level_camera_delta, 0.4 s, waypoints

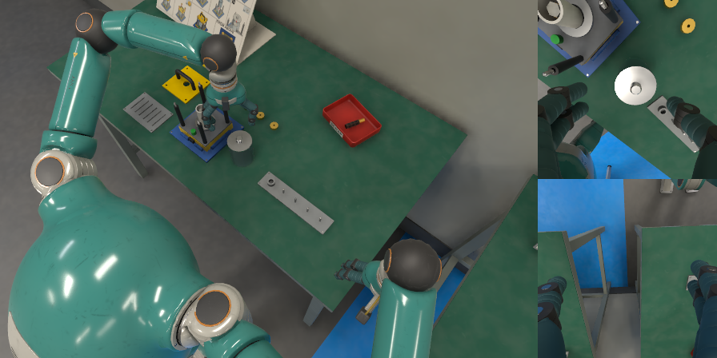R 184 764 138, 0 100 1, -76 -1 65, 126, tips 0 -75 146, 12 74 147, -12 74 147. L -114 806 576, 0 100 -1, 100 0 4, 84, tips 0 51 145, 12 -50 147, -12 -50 147. Base. Camera 968, -2 89 46, 100 2 0

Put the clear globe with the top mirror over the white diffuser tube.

R500500500499500500500 L510536491500500500501t500500500i500500500m500500500 B500500500
